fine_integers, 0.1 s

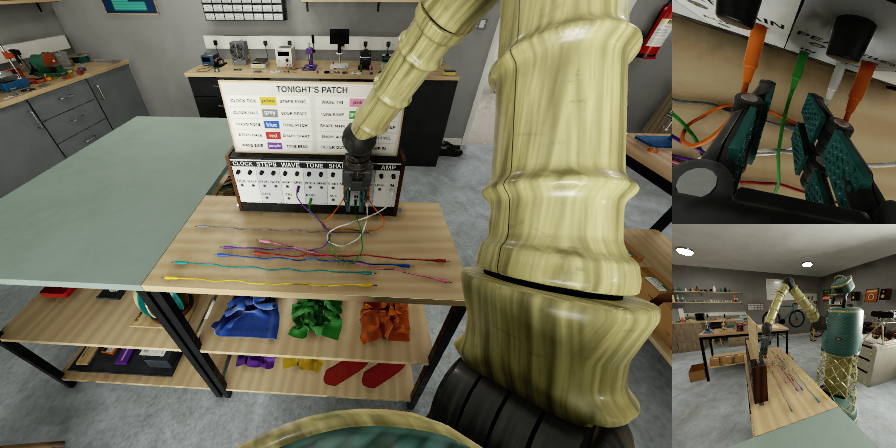R 657 -532 99, 14 -11 -98, -64 -77 -1, 28. Base. Head -37 40. Camera 119 -53 622, 61 -46 -65, -60 -80 0
65732,-53208,9855,28924,-10502,2566,2823,0,0,0,-6451,7051

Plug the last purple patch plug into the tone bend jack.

65766,-50392,13518,29316,-9642,2464,2824,6,-1,0,-6449,7052
